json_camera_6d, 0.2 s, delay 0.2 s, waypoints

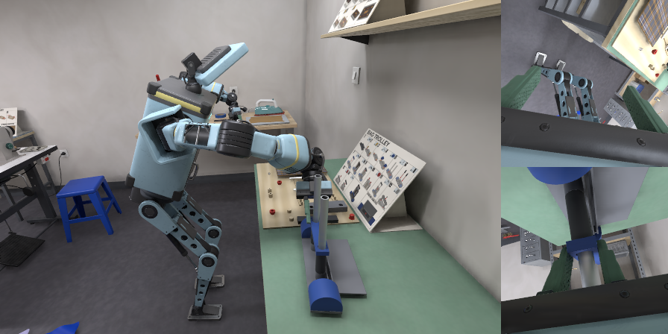R 205 165 812, -2 92 -38, 99 -3 -11, 33. L -73 -255 1692, 27 95 -17, 27 -25 -93, 110. Base. Camera 1403, -7 -91 -40
{"right": {"position": [0.205, 0.165, 0.812], "rotation": [0.112, 0.380, 0.918, 0.994, -0.027, -0.110], "gripper": 0.033}, "left": {"position": [-0.073, -0.255, 1.692], "rotation": [0.925, -0.203, 0.322, 0.270, -0.248, -0.931], "gripper": 0.110}, "base": [0.000, 0.000, 0.000]}

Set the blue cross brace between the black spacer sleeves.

{"right": {"position": [0.205, 0.168, 0.812], "rotation": [0.110, 0.379, 0.919, 0.994, -0.025, -0.108], "gripper": 0.047}, "left": {"position": [-0.073, -0.255, 1.691], "rotation": [0.928, -0.204, 0.312, 0.260, -0.249, -0.933], "gripper": 0.110}, "base": [0.000, 0.000, 0.000]}
